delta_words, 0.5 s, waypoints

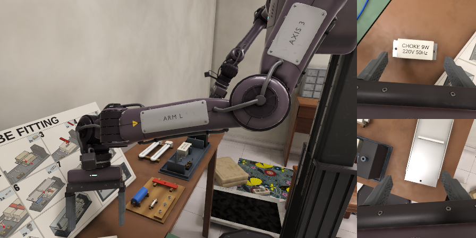R 158 302 987, -42 91 0, 2 0 100, 84. L -177 380 346, 7 90 -43, -99 0 -16, 96. Base. Camera 454, 1 35 94, 100 -2 0

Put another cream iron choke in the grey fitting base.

R right 0 L right 4 down 23 near 8 tipaway 0 B500500500
